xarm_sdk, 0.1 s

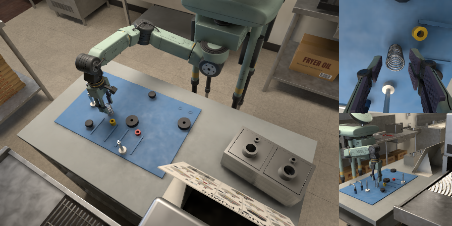R 648 -330 976, 0 0 -100, 99 17 0, 46. Base. Camera 1031 275 1774, -49 -33 -81, -50 86 -5
arm.set_servo_cartesian([647.8, -330.2, 976.3, 179.9, 0.1, 99.7])
arm.set_gripper_position(327)
base.move(0.0, 0.0, 0.0)

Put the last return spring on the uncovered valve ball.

arm.set_servo_cartesian([647.8, -330.2, 976.2, 179.9, 0.1, 100.2])
arm.set_gripper_position(164)
base.move(0.0, 0.1, 0.0)
